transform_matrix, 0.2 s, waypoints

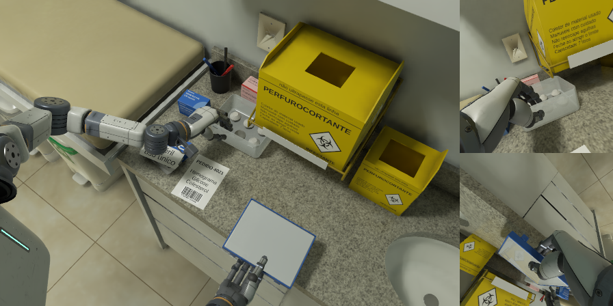R 546 15 58, 66 74 10, 7 8 -99, 3, tips 16 35 124, 21 54 125, 5 52 124, -12 50 121, -28 53 109. L 516 398 66, 58 8 -81, -59 -64 -49, 12, tips 15 -32 124, 21 -60 126, 4 -59 126, -12 -59 122, -27 -61 109. Camera 433 -231 926, 8 54 -84, 99 -15 0
right matrix: 0.746 0.069 0.663 0.546 -0.666 0.076 0.742 0.015 0.001 -0.995 0.103 0.058; gripper: 0.003; thumb: 0.016 0.035 0.124; index: 0.021 0.054 0.125; middle: 0.005 0.052 0.124; ring: -0.012 0.050 0.121; little: -0.028 0.053 0.109
left matrix: 0.559 -0.588 0.585 0.516 -0.761 -0.644 0.080 0.398 0.329 -0.489 -0.807 0.066; gripper: 0.012; thumb: 0.015 -0.032 0.124; index: 0.021 -0.060 0.126; middle: 0.004 -0.059 0.126; ring: -0.012 -0.059 0.122; little: -0.027 -0.061 0.109

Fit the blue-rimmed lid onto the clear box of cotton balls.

right matrix: 0.746 0.048 0.665 0.550 -0.666 0.053 0.744 0.012 0.000 -0.997 0.071 0.081; gripper: 0.000; thumb: 0.017 0.055 0.116; index: 0.020 0.044 0.122; middle: 0.004 0.048 0.123; ring: -0.012 0.049 0.121; little: -0.027 0.053 0.108
left matrix: 0.559 -0.589 0.584 0.516 -0.761 -0.644 0.079 0.398 0.329 -0.489 -0.808 0.065; gripper: 0.006; thumb: 0.015 -0.036 0.124; index: 0.021 -0.059 0.126; middle: 0.004 -0.054 0.125; ring: -0.012 -0.054 0.122; little: -0.027 -0.056 0.109
